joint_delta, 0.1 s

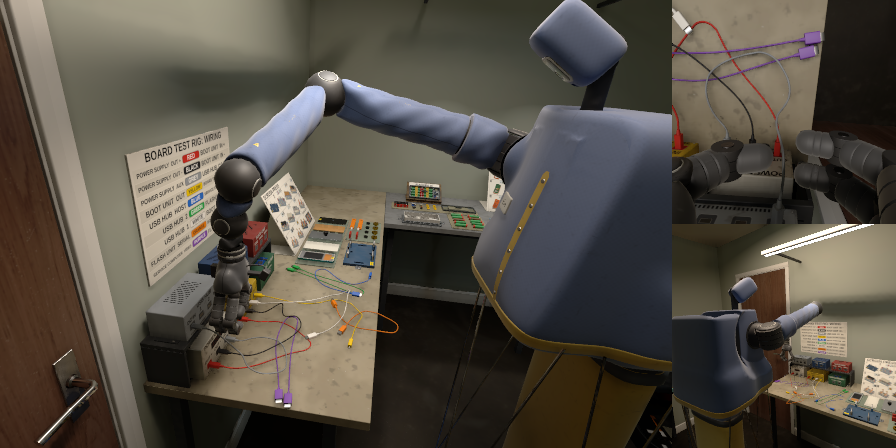R joints 106 8 -116 90 -66 15 86, 787 93 183, 1 0 -100, 7 100 0, 18, tips 0 -21 159, 15 19 160, -15 20 160. Torso joints 796. Base. Camera 531 771 739, 4 -92 -38, -100 -6 5

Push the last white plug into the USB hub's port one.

R506526502585508476496501t500501500i500500500m500500500 T499 B500500500
